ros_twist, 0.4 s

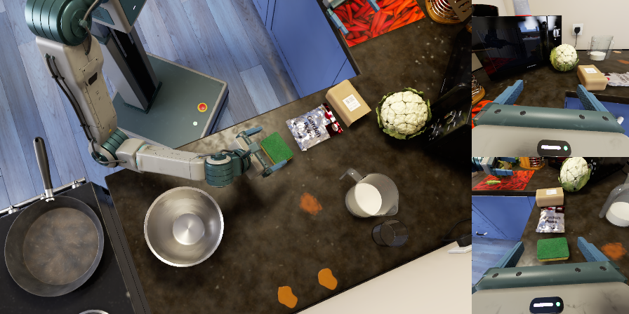R 586 -236 115, 45 68 -58, 83 -55 0, 110. L 699 256 117, 84 -51 -19, -54 -83 -15, 110. Camera 612 -563 1243, -9 22 -97, 93 38 0

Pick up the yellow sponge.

right_twist: {linear: {x: 0.000, y: 0.000, z: -0.003}, angular: {x: 0.02, y: 0.00, z: 0.02}}
right_gripper: {position: 0.110}
left_twist: {linear: {x: 0.000, y: 0.000, z: 0.000}, angular: {x: 0.00, y: 0.00, z: 0.00}}
left_gripper: {position: 0.110}
